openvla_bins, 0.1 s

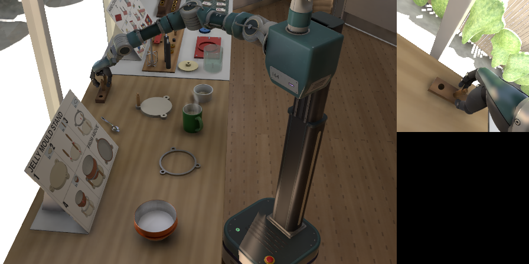R -425 -214 2033, -2 78 63, -99 -8 7, 30, tips 14 24 125, 24 69 125, 6 69 125, -10 40 66, -21 39 60. Base. Camera 1168, 2 -78 -63

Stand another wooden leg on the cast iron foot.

128 128 128 128 128 128 81 128 128 128 128 128 128 128 128 128 128 128 128 128 128 128 128 128 128
